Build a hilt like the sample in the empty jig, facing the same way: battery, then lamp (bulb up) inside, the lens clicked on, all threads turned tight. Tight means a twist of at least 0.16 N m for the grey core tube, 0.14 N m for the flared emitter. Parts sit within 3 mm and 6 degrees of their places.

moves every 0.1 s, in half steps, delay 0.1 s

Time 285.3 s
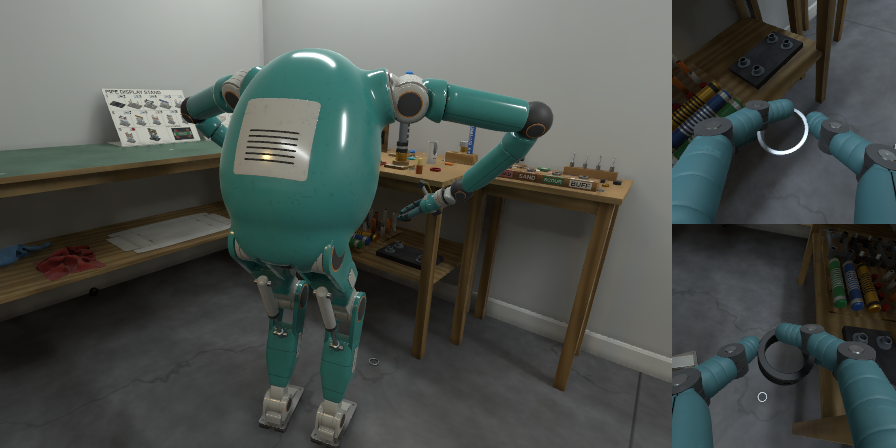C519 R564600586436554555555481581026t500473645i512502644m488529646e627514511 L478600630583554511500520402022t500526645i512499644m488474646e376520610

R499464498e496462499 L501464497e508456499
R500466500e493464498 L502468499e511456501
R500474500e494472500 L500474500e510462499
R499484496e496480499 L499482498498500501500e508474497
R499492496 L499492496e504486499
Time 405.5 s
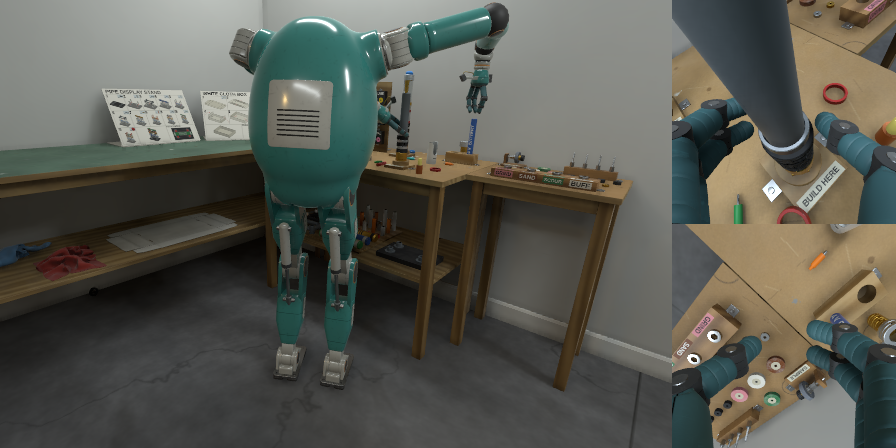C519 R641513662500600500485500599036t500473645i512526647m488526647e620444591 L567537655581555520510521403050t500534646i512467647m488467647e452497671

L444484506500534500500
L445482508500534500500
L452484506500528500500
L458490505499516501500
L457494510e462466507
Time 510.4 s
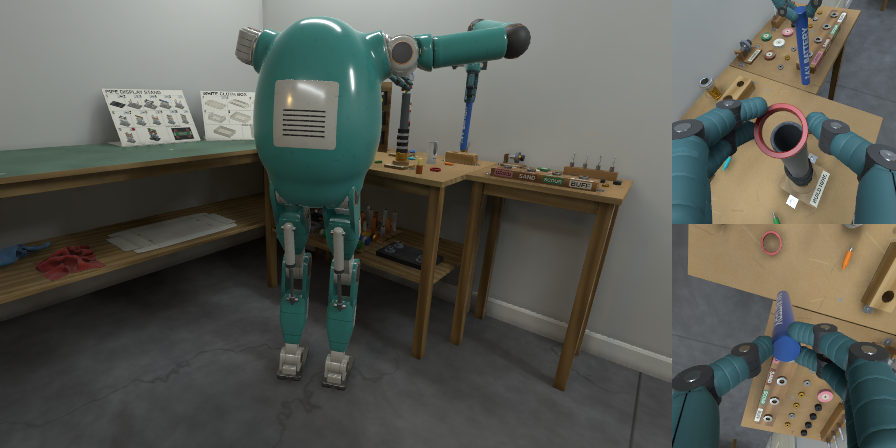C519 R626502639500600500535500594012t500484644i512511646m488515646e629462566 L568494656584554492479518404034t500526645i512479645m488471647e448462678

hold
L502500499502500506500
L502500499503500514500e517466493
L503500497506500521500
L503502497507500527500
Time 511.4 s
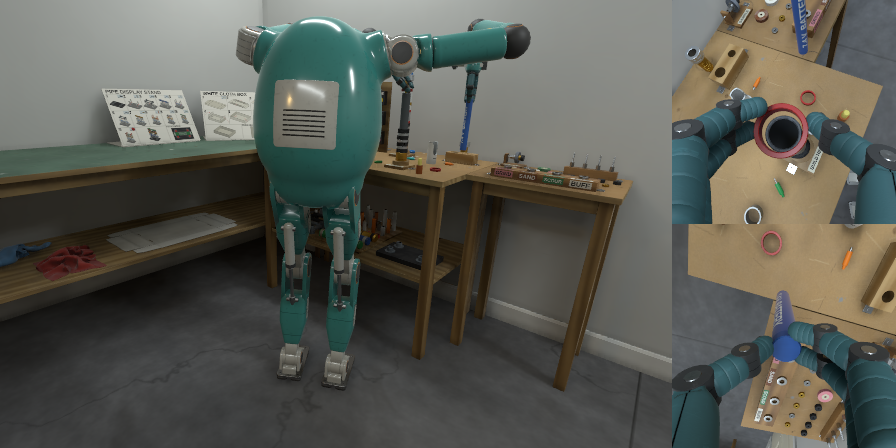C519 R626502639500600500535500594012t500484644i512511646m488515646e629462566 L569496655568573496474518405034t500526645i512479645m488471647e457451674

hold
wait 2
L498502501
L498504501
L499506503
L501508502
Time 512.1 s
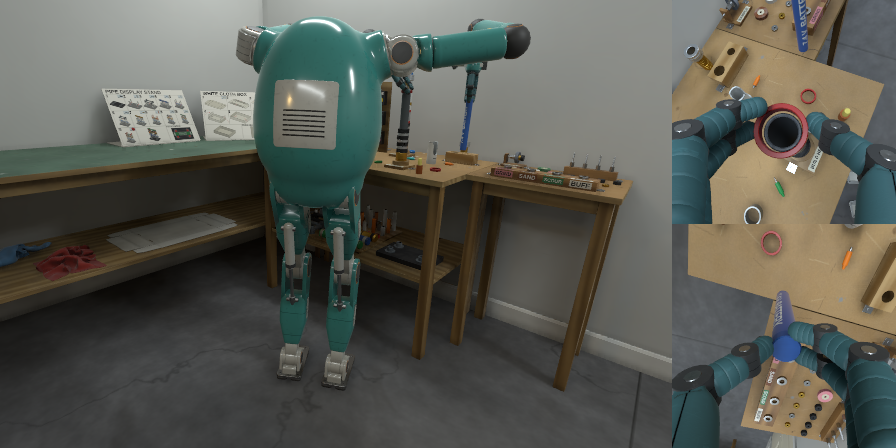C519 R626502639500600500535500594012t500484644i512511646m488515646e629462566 L569497655568573496474518405034t500526645i512479645m488471647e457451674

L500510500
L500508500
L500508500
L500508500
L499508498
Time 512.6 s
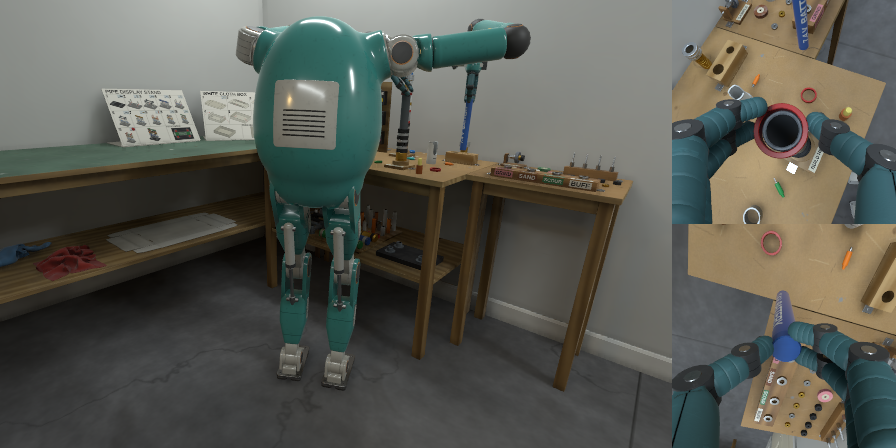C519 R626502639500600500535500594012t500484644i512511646m488515646e629462566 L569499655568573496474518405034t500526645i512479645m488472647e457452674

hold
L500500500
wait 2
Lt500496499i500499500m500507498
Lt500497500i500498501m500506499
Lt500498500
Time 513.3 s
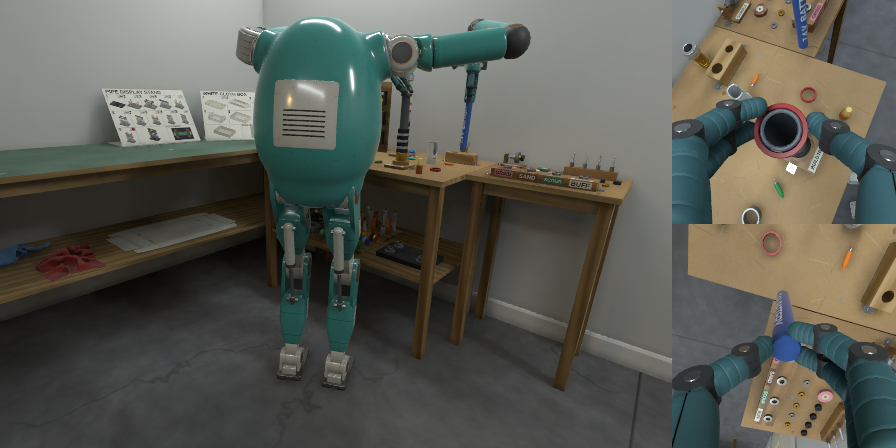C519 R626502639500600500535500594012t500484644i512511646m488515646e629462566 L569500655568573496474518405034t500526645i512479645m488472647e457453674

Li500498501m500505499
hold
Lm500504499
Lt500498499i500499500
hold
Li500499500
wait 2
L500502500
L499506503
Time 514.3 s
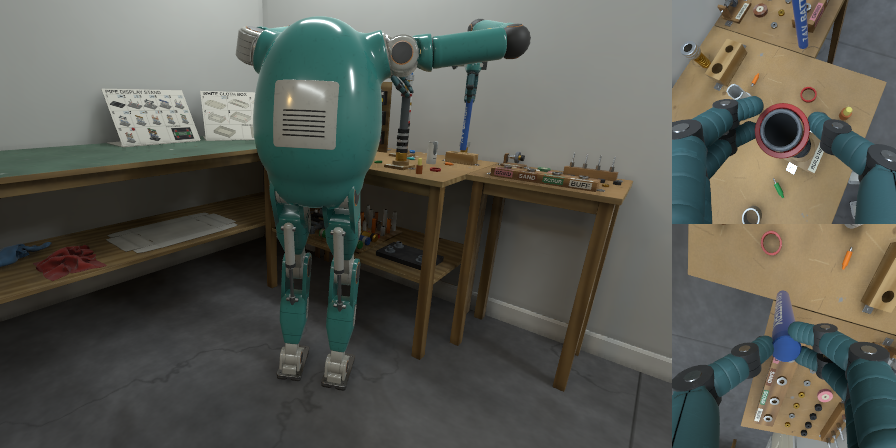C519 R626502639500600500535500594012t500484644i512511646m488515646e629462566 L569500655568573496474518405037t500528645i512476646m488472647e457453674

L499510503
L501512502m500503500
L500512500
L500510500
L500510500
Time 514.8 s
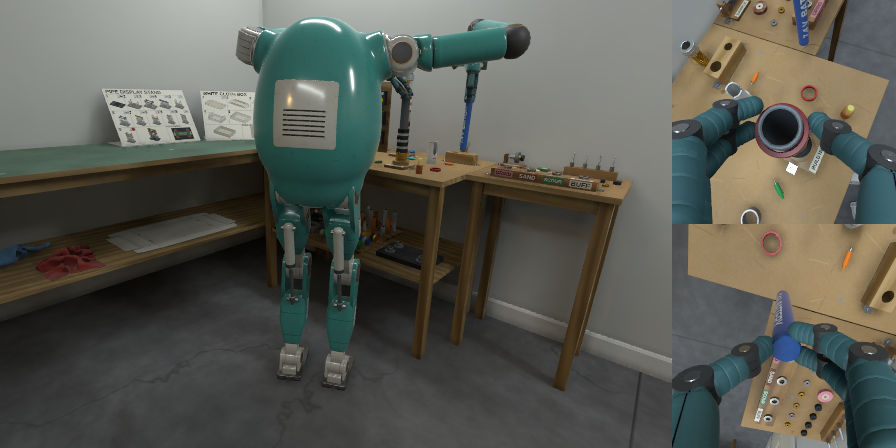C519 R626502639500600500535500594012t500484644i512511646m488515646e629462566 L569503655568573496474518405037t500528645i512476646m488472647e457454674

L500512500
L500512500499500498500
L500510500499500496500
L498510501498500494500
L498512501499500492500
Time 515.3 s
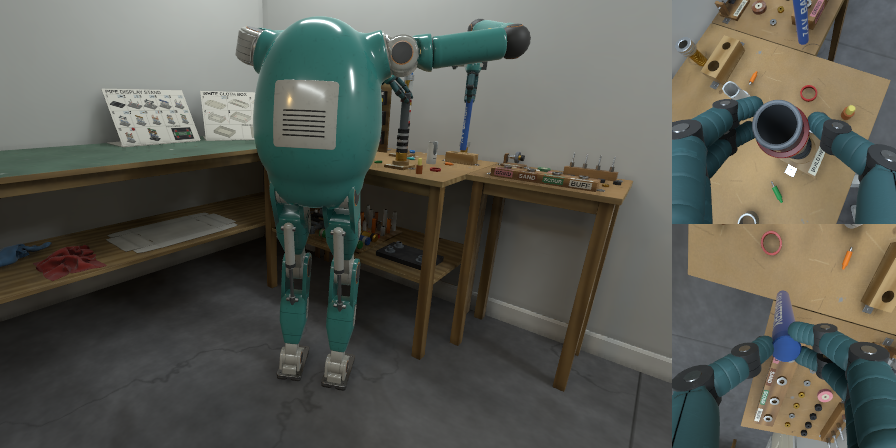C519 R626502639500600500535500594012t500484644i512511646m488515646e629462566 L569505655569572495475518405037t500528645i512476646m488472647e457456675

L498512501498500490500
L498510501497500488500
L498510501497500488500
L498512501498500490500
L500512500498500490500
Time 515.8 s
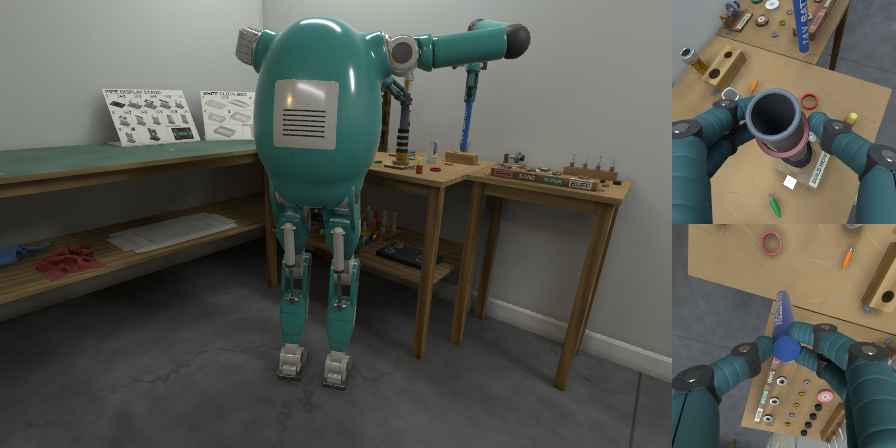C519 R626502639500600500535500594012t500484644i512511646m488515646e629462566 L569508655576565494477519405037t500528645i512476646m488472647e453462676

L500512500498500490500
L498512501498500490500
L498512501498500490500
L498510501496500491500
L500510500496500491500
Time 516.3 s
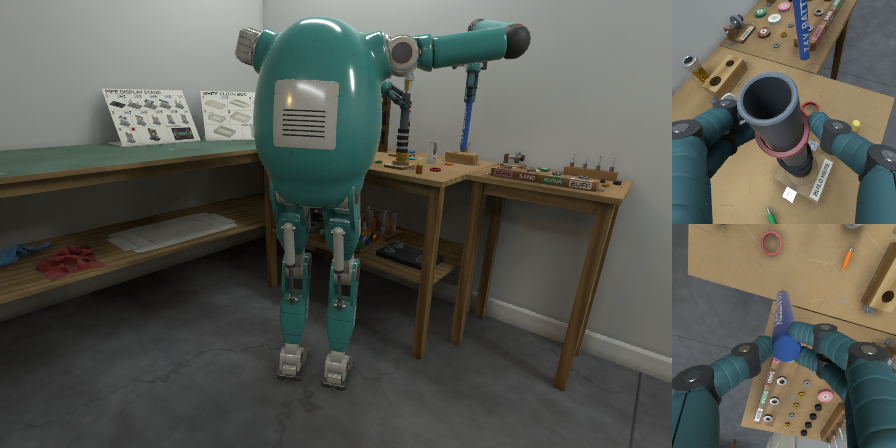C519 R626502639500600500535500594012t500484644i512511646m488515646e629462566 L568511655581558493478519404037t500528645i512476646m488472647e450469678

L500508500497500493500
Le496504500
hold
hold
hold
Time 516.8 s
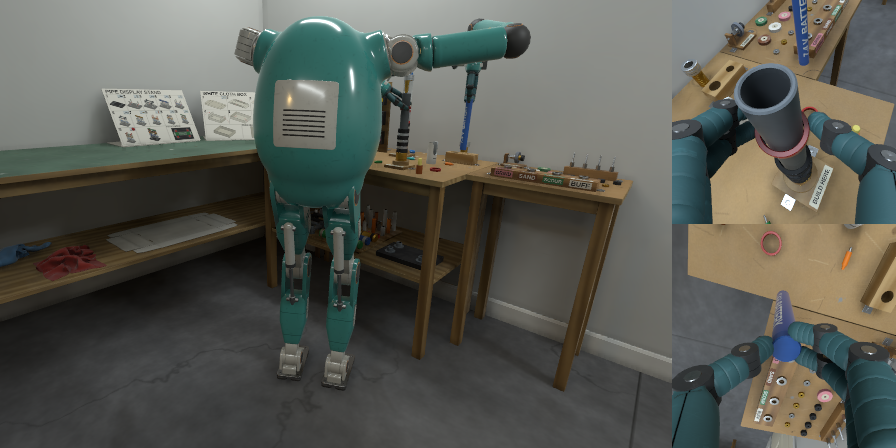C519 R626502639500600500535499594012t500484644i512511646m488515646e629461566 L568512655584554492479518404037t500528645i512476646m488472647e448472678

hold
L500520500
L500540500
L500556500
L500556500
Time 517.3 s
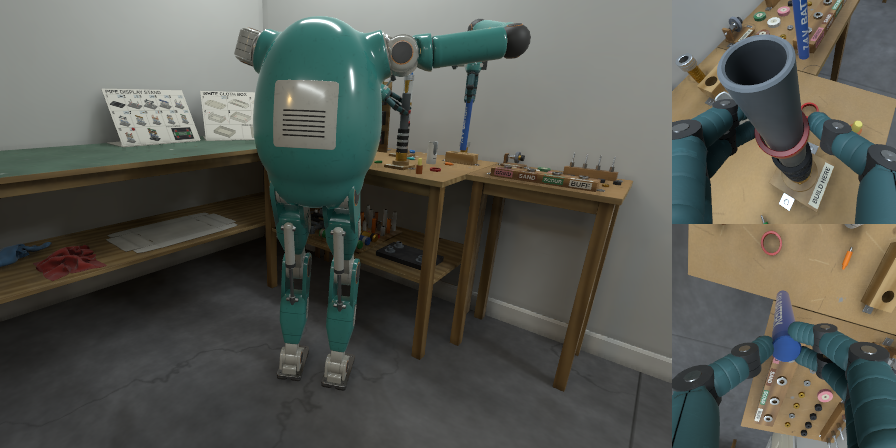C519 R626502639500600500535500594012t500484644i512511646m488515646e629461566 L568518655583555492479518404037t500528645i512476646m488472647e449476678

L500552500
L500544500502500499500
L500534500
L500524500t500498500m500503499
L500512500t500499500m500501500
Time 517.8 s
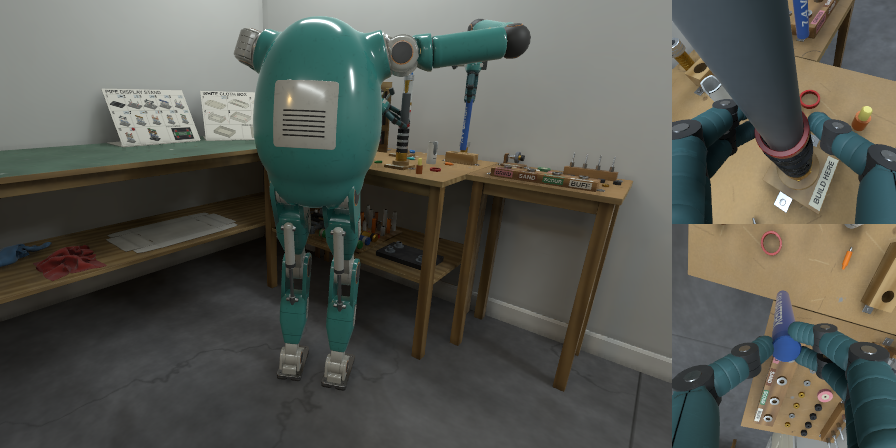C519 R626502639500600500535500594012t500484644i512511646m488515646e629461566 L568530655584554492479519404037t500528645i512476646m488472647e449486676

Lt500501500i500499500m500499500
Lt500502500i500497500m500497500
Lt500504500i500496500m500496500
Lt500504500i500495500m500495500
Lt500505500i500493500
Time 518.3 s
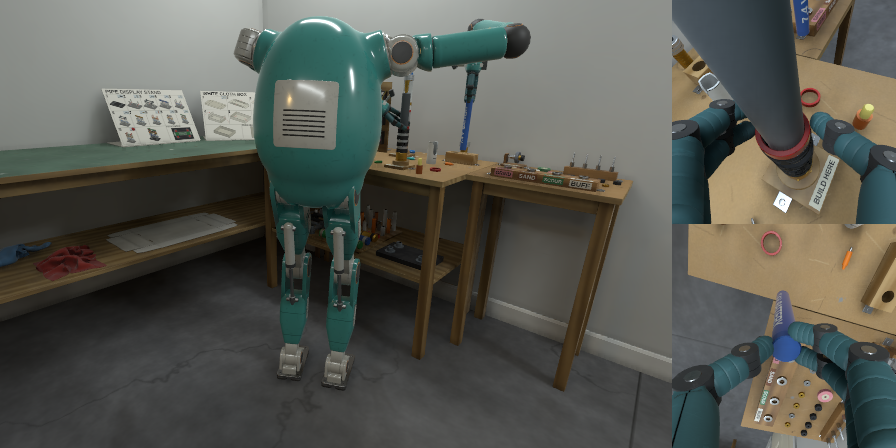C519 R626502639500600500535500594012t500484644i512511646m488515646e629461566 L568531655584554492479519404043t500531646i512473647m488469647e448487676

hold
Li500496500
hold
L496498501
L479494506500506500500
L459488510500512500500
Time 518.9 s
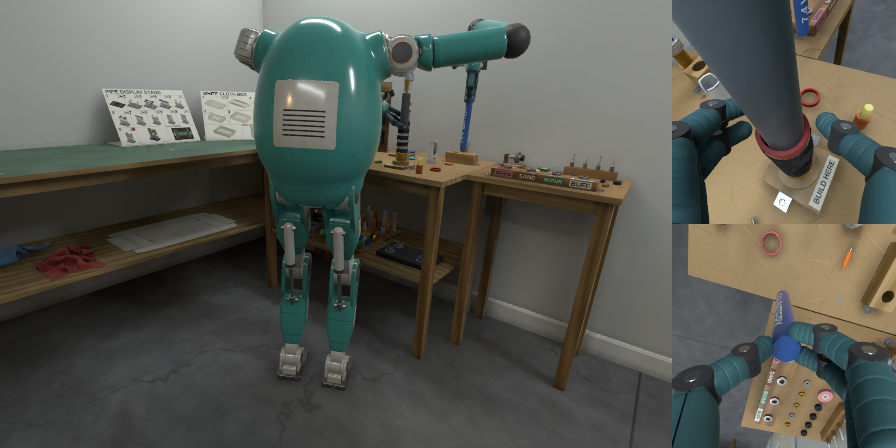C519 R626502639500600500535500594012t500484644i512511646m488515646e629461566 L568531655584554492479519404051t500535645i512467647m488466647e448487676

L445484513500516500500e460422518
L441482513498516501500
L446482515500514500500
L452486515501508502500e468440502
L441492515501500504500e447480502
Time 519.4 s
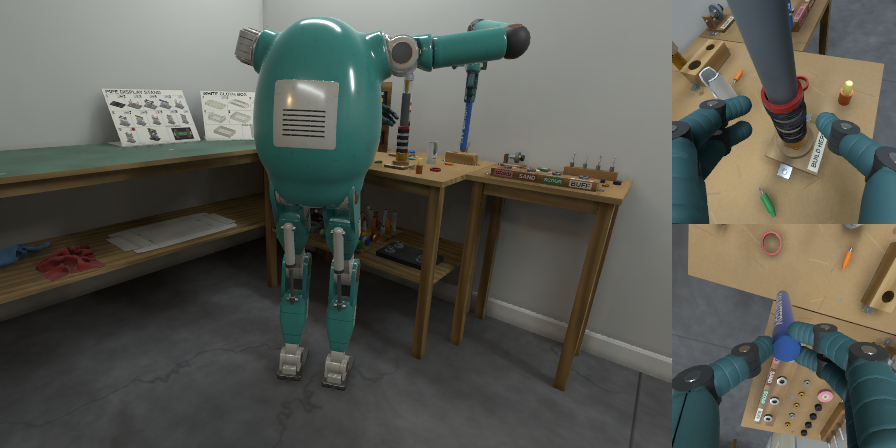C519 R626502639500600500535500594012t500484644i512511646m488515646e629462566 L555526658582554482468519407051t500535645i512466647m488466647e439468679

L422498516500494506500
L410498517503484512500
L406496518505476517500
L412496518506470521500
L421494517504470522500
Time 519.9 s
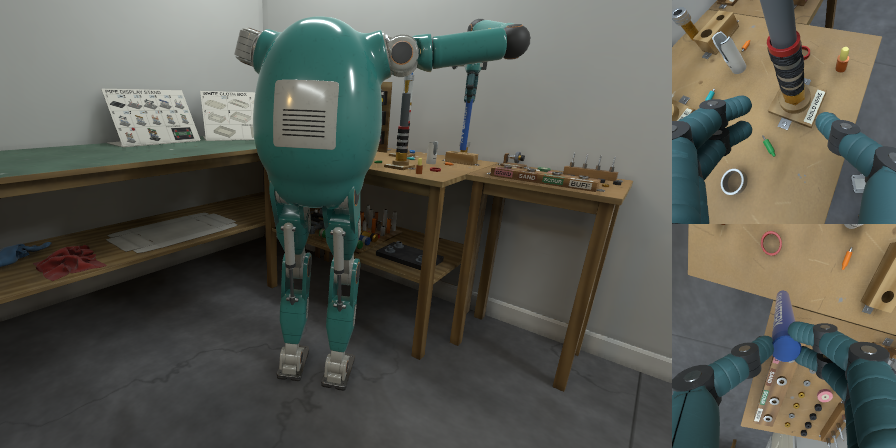C519 R626502639500600500535500594012t500484644i512511646m488515646e629462567 L534525663579561491475518405051t500535645i512466647m488466647e419466679

L425496517503470523500
L427496516501470523500
L426496514499470524500
L426496514498470522500e471462486
L427498516496470523500e474460484
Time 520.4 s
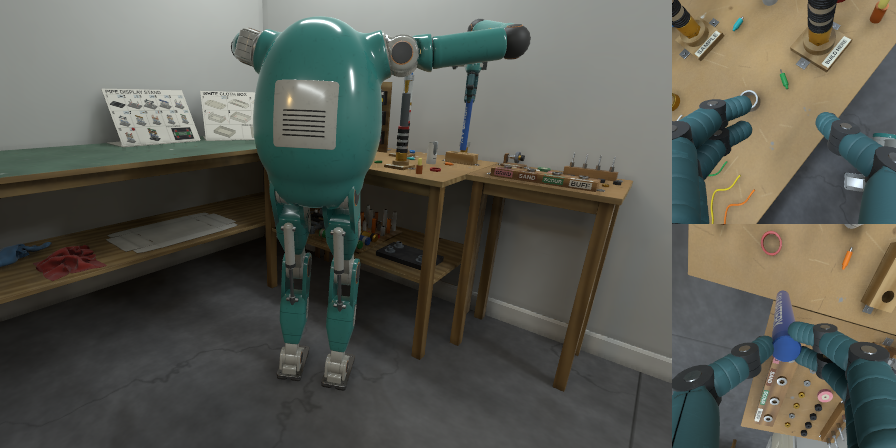C519 R626502639500600500535500594012t500484644i512511646m488515646e629462567 L513525668563577513499517402051t500535645i512466647m488466647e406462675

L427498516494470524500e474464484
L427496516492470523500e474468484
L429498516491470521500e474472484
L429498516490468519500e475474482
L429496516488468520500
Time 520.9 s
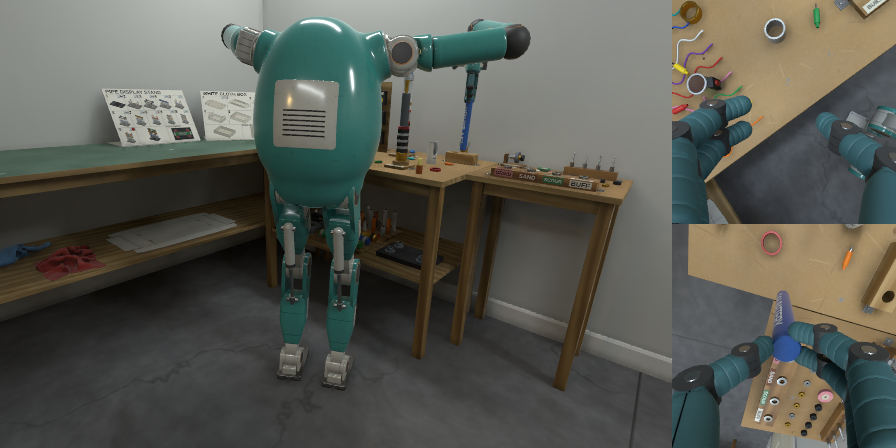C519 R626503639500600500535500594012t500484644i512511646m488515646e629462567 L493524672541588522523514404051t500535645i512466647m488466647e398453671

L429498517487470520500
L431498517486470519500
L431498517485470517500
L429498517484468515500
L429498517484468515500
